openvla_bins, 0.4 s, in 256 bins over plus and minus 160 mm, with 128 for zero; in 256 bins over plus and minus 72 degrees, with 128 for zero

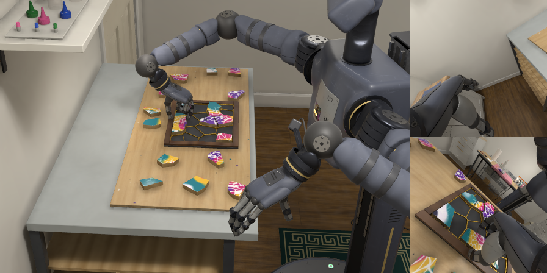R -83 -70 1927, -1 84 54, 100 -3 7, 30, tips 15 15 124, 15 74 126, 7 45 63, -10 42 56, -22 42 51. L 117 173 1187, -1 84 54, 98 -10 17, 96, tips 15 12 123, 21 -106 124, 4 -106 125, -13 -107 122, -28 -104 102. Base. Camera 1867, 1 -84 -54

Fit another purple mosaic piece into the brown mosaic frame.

140 131 101 128 141 136 139 128 117 128 128 143 128 128 127 135 128 127 134 128 126 133 128 128 128 128 128 128 255 128 128 128 128 128 128 128 128 128 128 128 128 128 128 128 128 128 128
